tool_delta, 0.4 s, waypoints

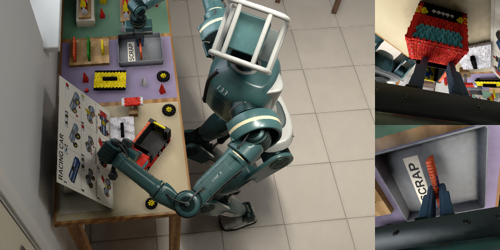R -156 1612 1425, 1 100 0, 99 -1 11, 8. L -148 1568 868, 31 82 48, -85 0 53, 34. Base. Camera 1673, 3 85 53, 100 -3 0

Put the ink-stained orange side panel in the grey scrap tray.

R499499514500500500514 L503499505501500499501 B500500500
